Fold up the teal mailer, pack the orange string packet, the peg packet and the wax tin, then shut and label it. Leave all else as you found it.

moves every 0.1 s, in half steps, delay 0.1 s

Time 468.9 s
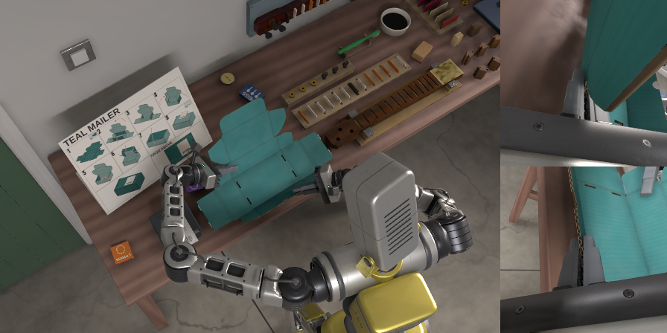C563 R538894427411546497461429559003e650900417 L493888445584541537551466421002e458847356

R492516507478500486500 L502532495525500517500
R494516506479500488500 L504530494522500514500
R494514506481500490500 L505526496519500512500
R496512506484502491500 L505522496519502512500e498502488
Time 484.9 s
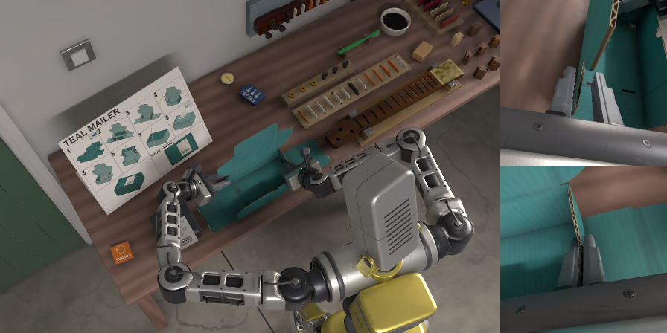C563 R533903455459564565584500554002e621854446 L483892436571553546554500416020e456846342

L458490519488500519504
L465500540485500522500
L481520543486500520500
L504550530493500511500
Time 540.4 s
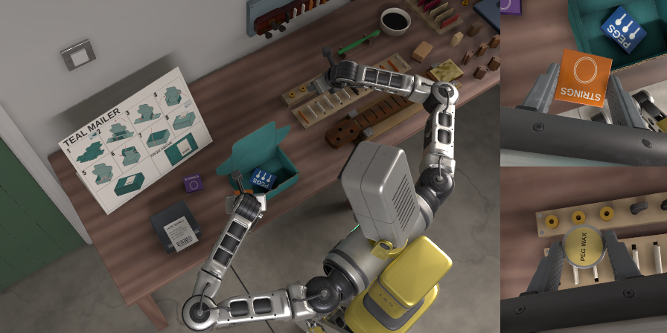C563 R559882519470586540580500560048e645843480 L499880415495587549600500509054e472839322

L577504579498466501500
L572502578500466500500
L573504576500466500500e538480644
L577508573500466500500
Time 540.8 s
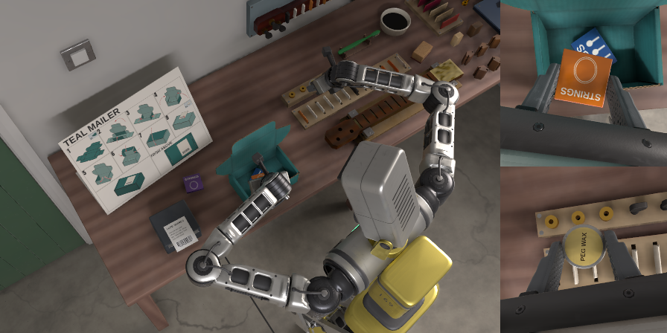C563 R559882519470586540580500560048e645843480 L515881431484587546595500533054e474837349

L578516570503466501500
L571524562504468501500
L546518539504480499500
hold
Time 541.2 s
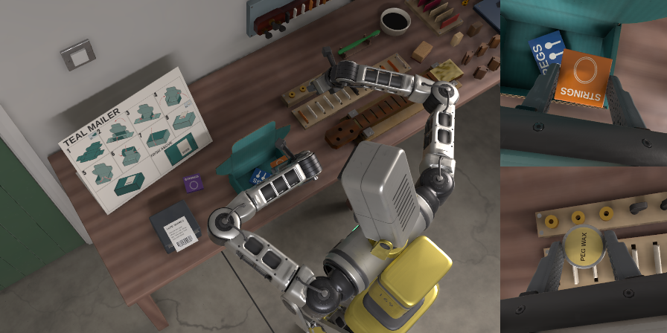C563 R559883519470586540580500560048e645843480 L530885445473587542584500554054e486835376

L500500500500500500500
hold
hold
L490526514
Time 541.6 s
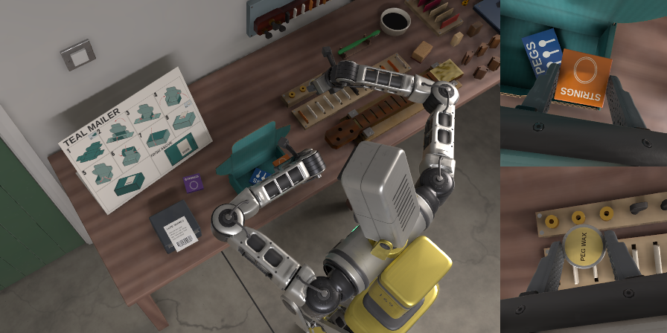C563 R559883519470586540580500560048e645843480 L531885445472587542584500555054e488836379

L482554528
L482572528500498500500
L487572517500498500506
L484584508
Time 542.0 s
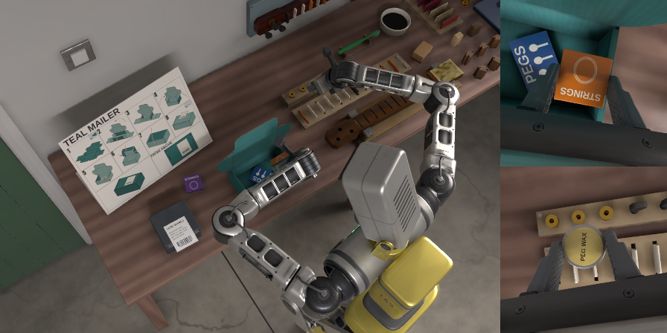C563 R559882518470586540580500560048e645843480 L530891450475585546584496554055e488840379

L477590502
L493506505496500501500
hold
L494504506
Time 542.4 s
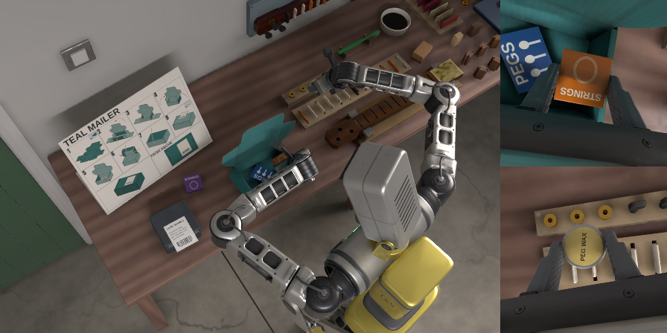C563 R559883519470587540580500560048e645843480 L530891451479584550584490553055e487843377

hold
hold
L488494489
L475484477496498501500
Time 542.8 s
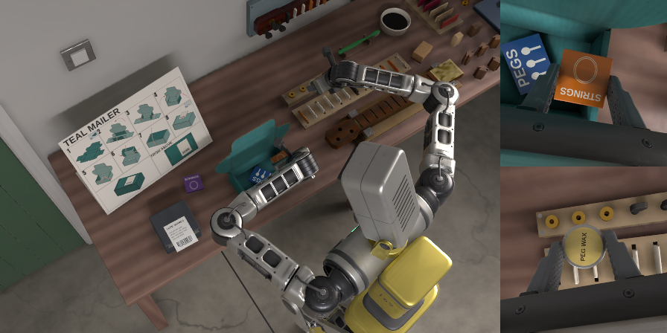C563 R559882519470586540580500560048e645843480 L530891452477584548584493553055e488842378

L460482465494498502500
L454490459493498505500
L450498460491496505500
L455508469491496505500
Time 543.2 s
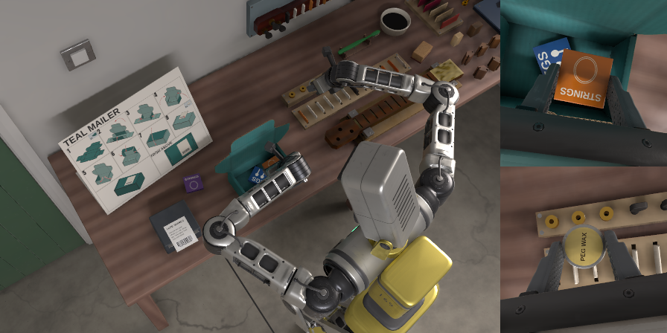C563 R559882519470586540580500560048e645843480 L521889445474586544584497555055e483840372

L466528489e490506482
L479546505e499514498
L487554511498500501500
L493554509
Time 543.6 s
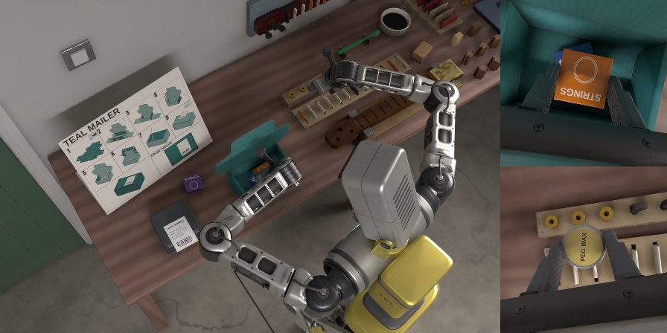C563 R559883519470586540580500560048e645843480 L515895443472587541583500556055e481841368

L498542505
L499530503
L500514500
hold
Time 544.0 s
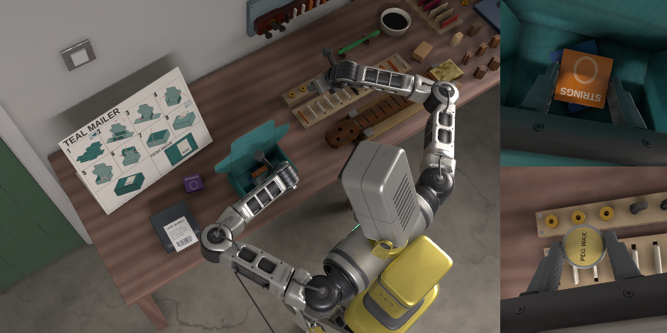C563 R559882519470586540580500560048e645843480 L514903444472587541583501556055e481846369

hold
L500504500499500498515
hold
hold
hold
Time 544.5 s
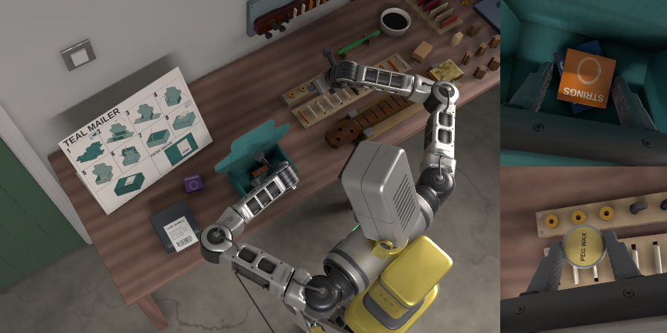C563 R559882519470586540580500560048e645843480 L514903444472587541583500556069e481846368

L502482493
L505444485
L510416473
L514410457
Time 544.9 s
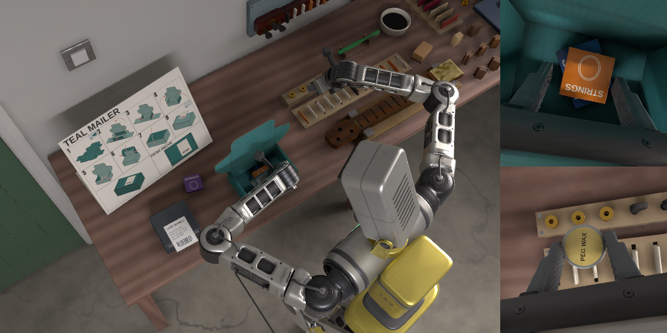C563 R559883519470586540580500560048e645843480 L514898443473587541583500556070e480844367

L513434459
L507468478
hold
hold
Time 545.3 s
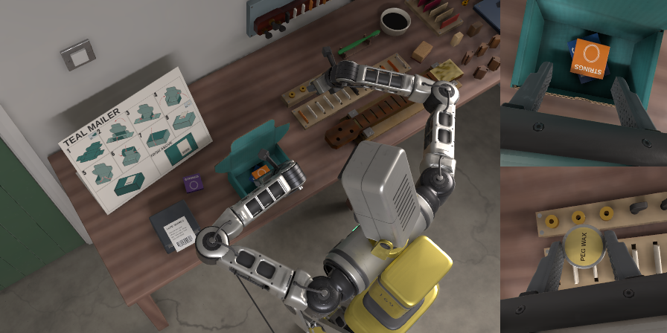C563 R559882519470586540580500560048e645843480 L517885435472587541583500556070e479837364

hold
R501466468500494500500 L472488474
R501432436500488500500 L442476449e473486423
R497424412499486498500 L428468434e468484397
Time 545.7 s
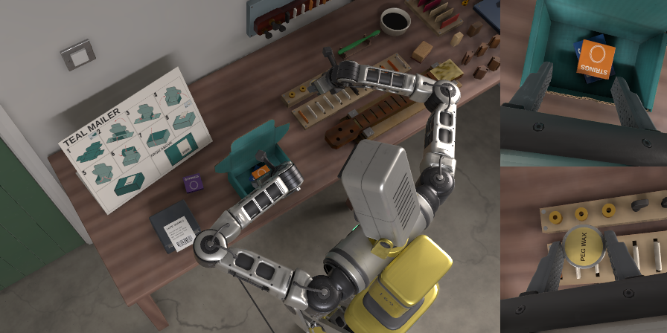C563 R559878515468586539578500562048e646842479 L513883432472587540583500556070e478837361

R488438407499486498500 L431470435e476490396
R482452400497486499500 L431470437e486492399
R478458395497486499500 L431470435
R473466393499486498500 L429470436
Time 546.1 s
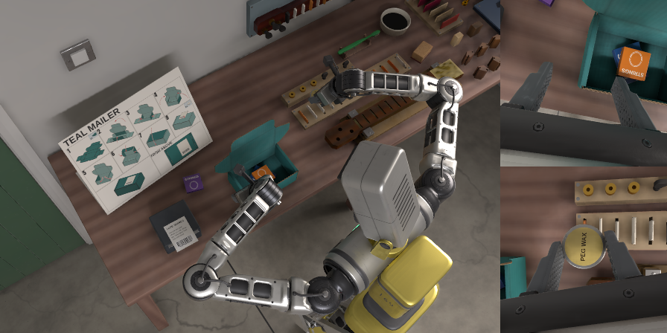C563 R556865495465587535572500570048e645838479 L498876418473587541583500556070e472834339

R467474393500486500500 L435474442
R461484395500486500500 L460484463
R455496397497486499500
R445512405497486499500e422484500
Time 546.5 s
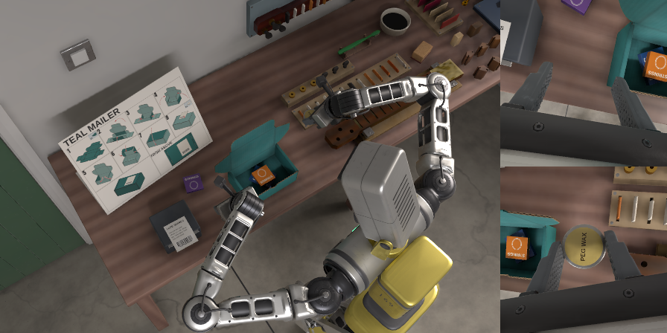C563 R549861472462587532564499577048e636834481 L487872408473587541583500556070e473835321

R437528412500486500500
R432546422501486502500
R429558432501486502500 L500500500
R428564441500486500500
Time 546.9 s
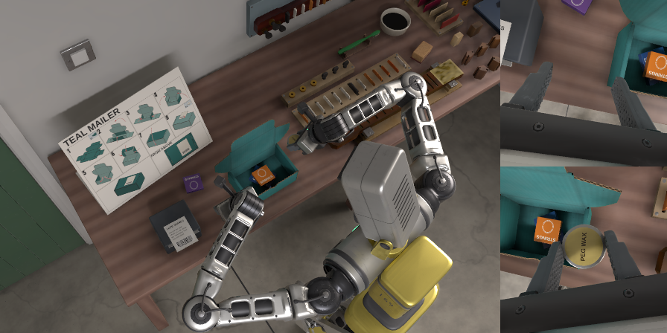C563 R535868454459587528556500583048e618833480 L487872409473587541583500556070e473835321

R428566441500484500500
R430566440499484503500
R436562444499486503500
R460538465501492502500
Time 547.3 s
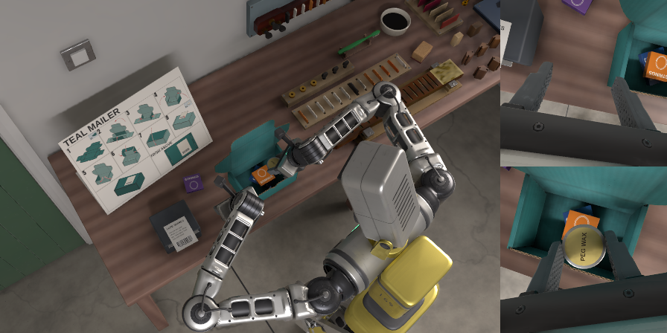C563 R520882442456587523547500588048e601839476 L487872409472587541583500556070e473835321

R485514488
R500500500
hold
hold
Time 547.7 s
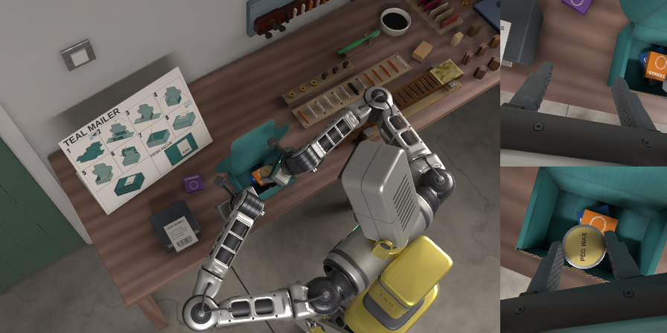C563 R517885439455587523545500589048e596842474 L487872409473587541583500556070e473835321

hold
R491520518
R482540534
R481558530e508524504
R486560515
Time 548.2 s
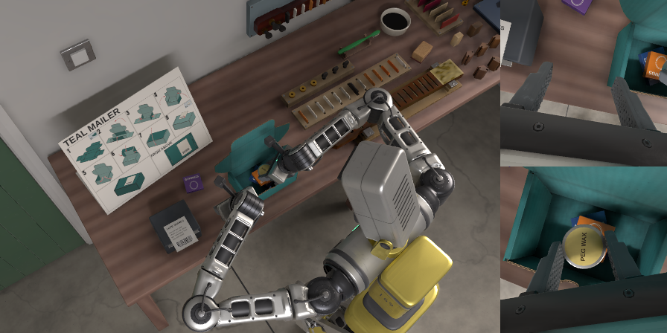C563 R515890443455587522545500589048e596844474 L487872409473587541583500556070e473835321

R493548505
R498530501
R500512500
hold
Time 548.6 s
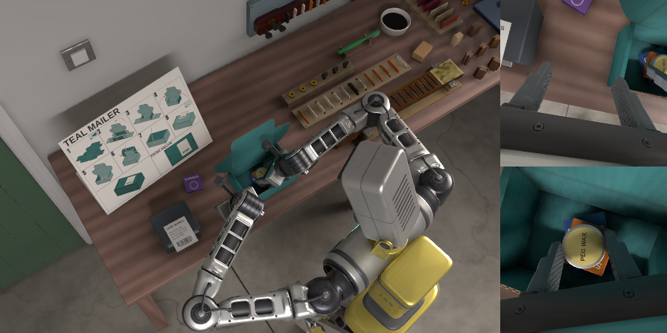C563 R513899444455587523545500589048e596849474 L487872409473587541583500556070e473835321

hold
R500500500500500500515
hold
hold
hold
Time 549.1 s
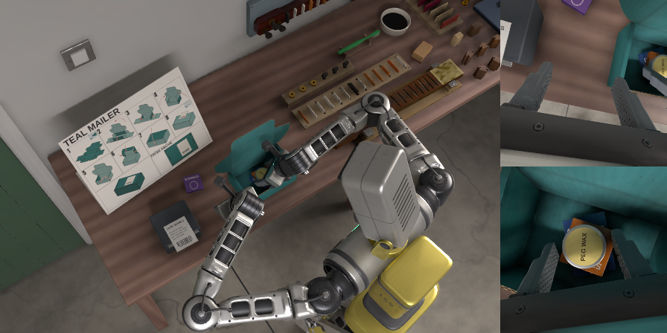C563 R513899444455586523545500589063e596849474 L487872409473587541583500556070e473835321

R505482496
R510450492
R521428482
R536428470
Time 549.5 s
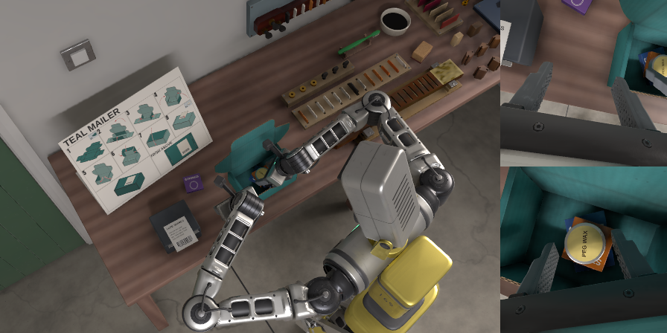C563 R514895443455586523545500589063e597847474 L487872409473587541583500556070e473835321

R535448473
R518476485
hold
hold
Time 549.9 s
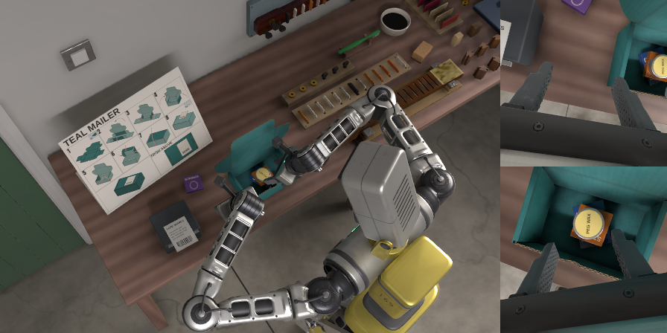C563 R520884439455586523545500589063e598841475 L487872409473587541583500556070e473835321

hold
R521490518495480515497 L496494514506524492495
R540480537489458529500 L495490527511546483490
R551476550487450536497 L497488533517556481500
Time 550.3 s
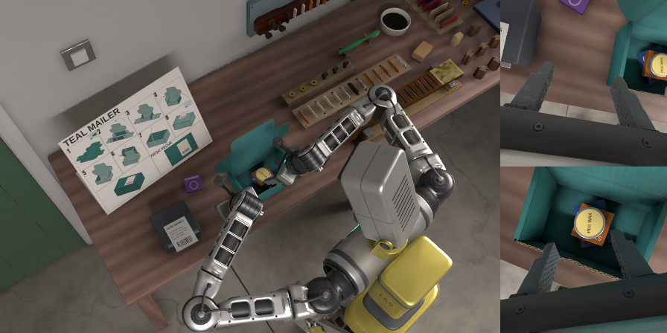C563 R520884438454586521543501590062e602842477 L487872409474587541584499554068e473835320

R546478552488450538494e677524514 L496488531521556482495
R539480552492454537500 L493488528524552485500
R536480549494458538497 L494486525523548488495
R533480546496464537500 L495488523523544488500
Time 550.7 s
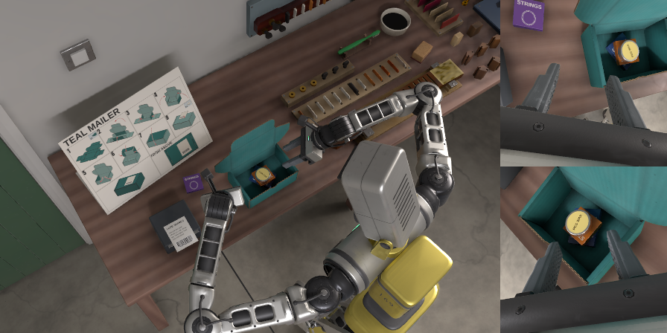C563 R531879450429569491503516599054e638847481 L486869416509581558597481512055e474839314

R533480546496468535500 L495488523524542489500
R532480542497470535497e559534475 L497488520525538491495
R532480542498470537500e546546475 L497488520526538491500
R532478544499468540500e528556477 L497486522528538490500
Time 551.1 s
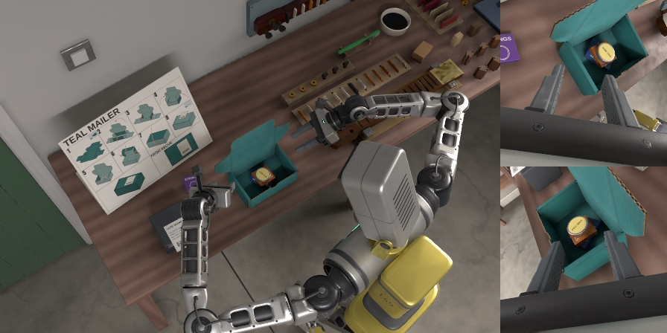C563 R538875458419551473478517596048e656852475 L485867420531570564595474482045e474844315

R524472551499468545497e507560483 L495486523533540491495
R508468559496468550500e469572492 L493484524538542489500
R489474565498474547500e439564502 L492482524544542487495
R469498562499486528500 L492480526547540488500
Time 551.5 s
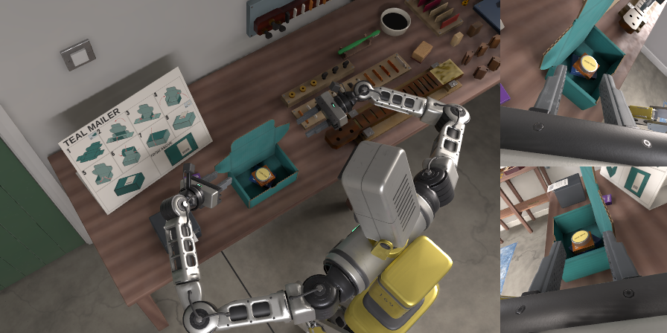C563 R544869471415521451451506587045e657865472 L484863425558549565581476447040e473850322

R458514555 L492480524548536487495
R453522553 L491480522550534486500
R458520544500500500500 L497484533544528487500
R477512525 L515490560525514491500
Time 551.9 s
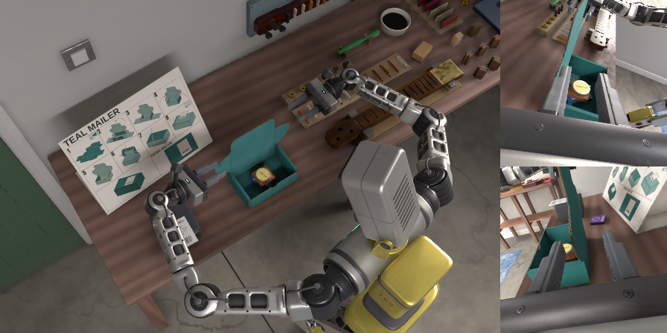C563 R536870483417510445445500584045e642871474 L482859430579520559561492421030e473858336

L528496567508504497500
L521498541
hold
hold
